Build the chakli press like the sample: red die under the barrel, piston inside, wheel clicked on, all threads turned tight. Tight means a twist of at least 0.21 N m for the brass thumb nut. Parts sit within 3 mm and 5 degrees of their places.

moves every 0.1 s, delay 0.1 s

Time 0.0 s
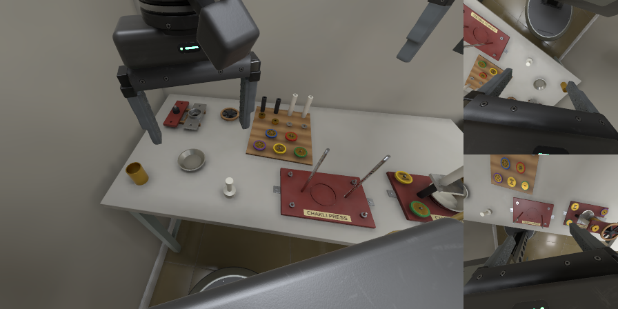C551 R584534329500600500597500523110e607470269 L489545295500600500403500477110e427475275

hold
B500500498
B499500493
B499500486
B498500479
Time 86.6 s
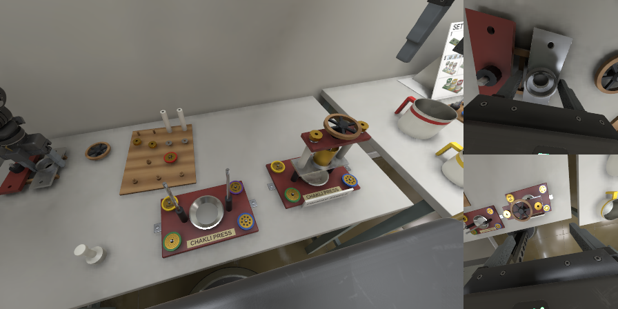C551 R584534329500600500597500523110e607471269 L343630342500600500597500522072e368543287

hold
hold
hold
hold
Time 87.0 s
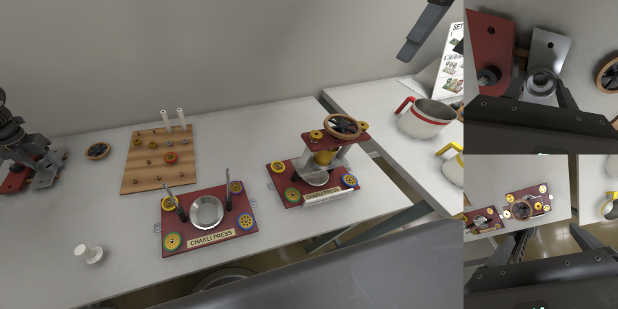C551 R584534329500600500597500523110e607471269 L343630342500600500597500522058e368543287

hold
L501490500
L502478499500502500500
L508463498500505500500
L517451495500509500500
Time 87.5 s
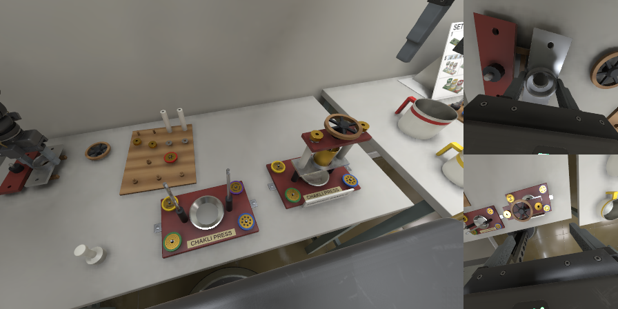C551 R584534329500600500597500523110e607470269 L344625342500600500598500520058e368540286

L528449492500511500500
L536455489500512500500
L541460487500514500500
L545464487500515500500e499467482
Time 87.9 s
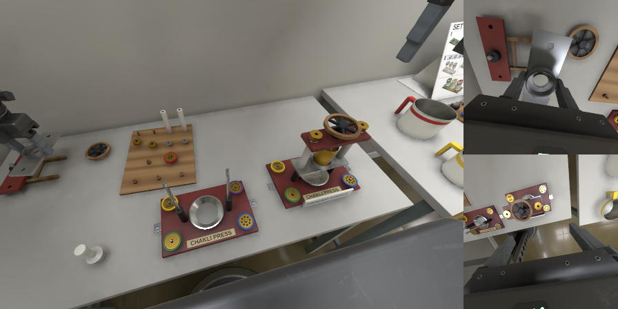C551 R584534329500600500597500523110e607470269 L356605338499600500600501504058e365526280

L548469486500516499500e503469486
L551471485500516499500e507468488
L551474485499517499500e510471491
L552476484499518500500e511475494
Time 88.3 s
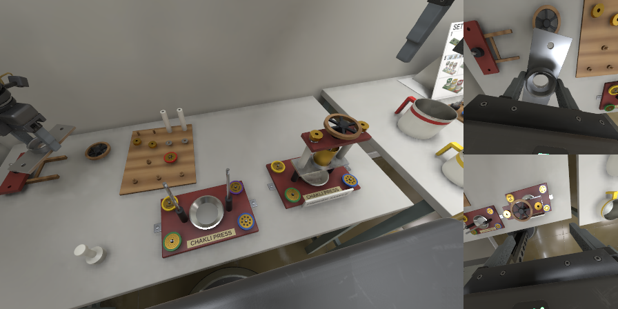C551 R584534329500600500597500523110e607470269 L376593332500600500598500480058e365513273

L553479484500518500500e511480497
L553480484500518499500e512481499
L554481484499519499500e515482502
L555482484499518500500e518483505
